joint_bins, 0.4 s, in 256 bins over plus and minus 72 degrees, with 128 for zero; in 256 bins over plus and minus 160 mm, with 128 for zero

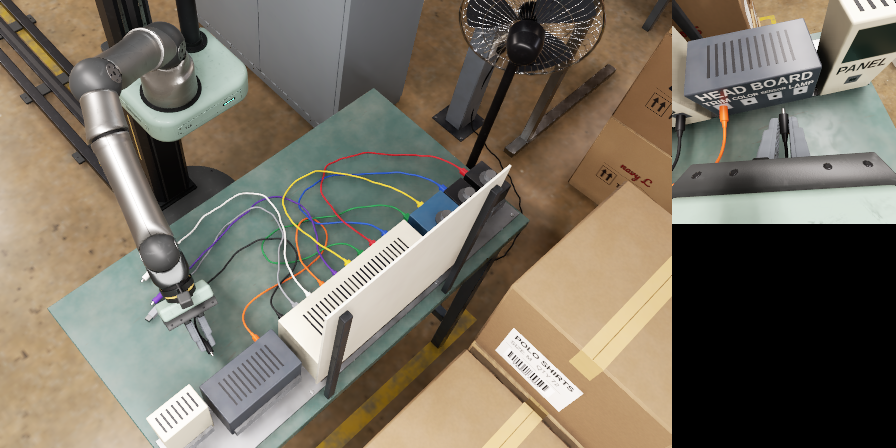R joints 57 53 39 77 -24 20 -14, 699 -378 991, 66 -10 -74, -14 -99 0, 12. Torso joints 542. Camera 1180 -584 2336, -33 39 -86, 68 73 7

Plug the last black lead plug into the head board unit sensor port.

127 143 137 113 126 136 111 0 128
